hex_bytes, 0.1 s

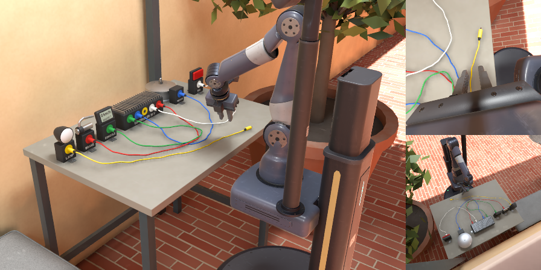R 93 782 1642, 19 89 41, 90 1 -44, 26. Base. Camera 886, 0 46 89, 100 -1 0

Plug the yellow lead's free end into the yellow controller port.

89A88889A7BC80387CC47800800800
